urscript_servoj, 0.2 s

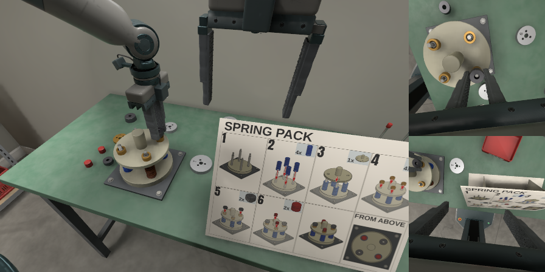R joints 145 9 -110 100 -37 77 -106, 440 43 339, 0 0 -100, 0 -100 0, 128. L joints -34 147 23 116 127 -52 131, 527 291 140, 0 -1 -100, 100 -3 0, 31. Torso joints 639. Base. Head 17 41. Camera 135 26 522, 72 22 -66, 29 -96 0
servoj([2.5252, 0.1515, -1.9240, 1.7398, -0.6444, 1.3507, -1.8428]) # right
rq_move(0) # right
servoj([-0.5969, 2.5618, 0.4090, 2.0304, 2.2090, -0.9109, 2.2894]) # left
rq_move(193) # left
set_torso([0.639])
set_base([0.000, 0.000, 0.0000])
set_head([0.2982, 0.7206])

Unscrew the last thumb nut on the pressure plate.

servoj([-0.5983, 2.5586, 0.4107, 2.0288, 2.2081, -0.9140, 2.2792]) # left
rq_move(163) # left
set_base([0.000, 0.000, 0.0005])
